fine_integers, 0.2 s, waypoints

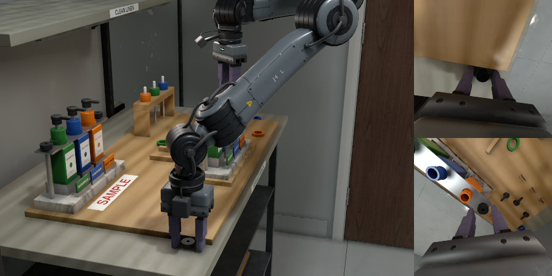R 344 -67 199, 0 0 -100, 79 -61 0, 37. L 280 471 14, -1 0 -100, -100 -2 1, 42. Base. Camera -42 1366 580, 28 -90 -34, -95 -30 0
34352,-6666,19864,-28128,-13910,-38,3667,28012,47093,1356,22379,-22009,-73,4174,0,0,0

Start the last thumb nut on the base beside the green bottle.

34351,-6672,19860,-28127,-13909,-33,3667,28021,47120,1384,22381,-22026,-74,4174,14,9,1
